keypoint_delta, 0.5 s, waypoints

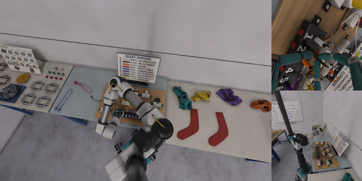R -152 1038 313, 12 68 73, 10 -74 67, 11, tips 0 -16 200, 7 6 199, -8 6 199. Base. Camera 1099, 0 89 47, 100 0 0

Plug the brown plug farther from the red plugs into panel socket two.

R498512496501492507499509492t500500500i494496498m506497498 B500500500
